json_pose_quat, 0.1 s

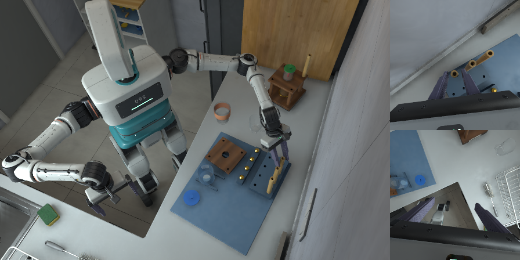R 429 -272 1095, 0 0 -100, 0 -100 0, 128. L 597 404 919, 41 2 -91, 6 -100 0, 42. Base. Camera 981 -167 2198, -49 23 -84, 55 83 -10
{"right": {"position": [0.429, -0.272, 1.095], "rotation": [0.000, -1.000, 0.000, 0.000], "gripper": 0.128}, "left": {"position": [0.597, 0.404, 0.919], "rotation": [0.005, -0.977, -0.028, -0.212], "gripper": 0.042}, "base": [0.000, 0.000, 0.000]}

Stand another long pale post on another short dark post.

{"left": {"position": [0.603, 0.404, 0.905], "rotation": [0.006, -0.976, -0.028, -0.214]}}
